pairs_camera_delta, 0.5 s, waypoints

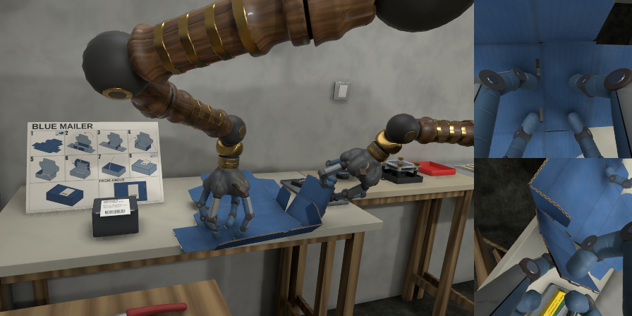R 279 118 1044, -58 69 42, -21 -63 75, 15, tips 0 0 178, 34 0 132, 0 34 132, -34 0 133. L -39 197 998, -8 97 23, -40 18 -90, 70, tips 0 45 179, 44 1 179, 0 -44 179, -44 0 179. Base. Camera 457, 5 -97 -24

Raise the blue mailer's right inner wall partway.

R: position x=-17 y=-7 z=-20 rotation rx=-4.1 ry=-2.6 rz=+0.5 grip=-1 thumb thumb_x=+0 thumb_y=+2 thumb_z=-1 index index_x=+0 index_y=+0 index_z=+0 middle middle_x=+0 middle_y=+0 middle_z=+0 ring ring_x=+0 ring_y=+0 ring_z=+0 | L: position x=-1 y=+6 z=+0 rotation rx=-0.6 ry=+0.0 rz=+0.7 grip=+5 thumb thumb_x=+0 thumb_y=+0 thumb_z=+0 index index_x=+0 index_y=-1 index_z=+1 middle middle_x=+3 middle_y=-5 middle_z=+1 ring ring_x=+0 ring_y=+0 ring_z=+0 | base forward=+0 left=+0 turn_left=+0.0
